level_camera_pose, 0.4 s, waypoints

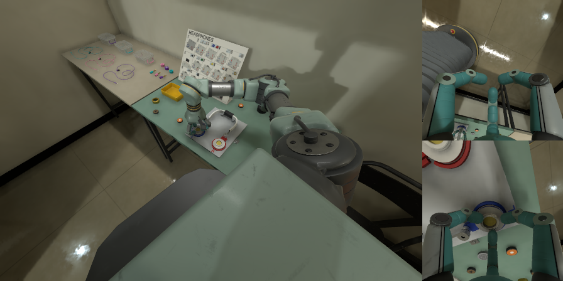R -69 557 447, 0 100 0, -100 0 6, 33, tips 0 -26 132, 21 12 132, -21 12 133. L -468 384 -96, 0 100 0, -96 0 -28, 22, tips 0 19 133, 17 -10 132, -17 -9 133. Base. Head -41 55. Camera 583, 0 82 57, 100 0 0
R483639362500600500400500506033t500500500i500500500m500500500 L383596226500600500404500472022t500500500i500500500m500500500 B500500500 E500500

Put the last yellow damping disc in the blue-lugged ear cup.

R483628362501600500400501506034t500500501 L383596226500600500404500473022t500499500 B499500500 E501500
